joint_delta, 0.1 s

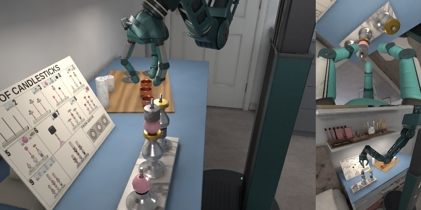R joints -70 32 103 -27 -101 -149, 288 430 1047, 0 1 -100, -90 -44 -1, 44, tips 0 -30 152, 26 15 152, -26 15 152. Torso joints 757. Base. Camera 112 1040 1285, 21 -87 -45, -97 -24 1

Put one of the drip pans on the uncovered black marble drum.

R552464578494454480501t500500500i499500500m500500500 B500500500
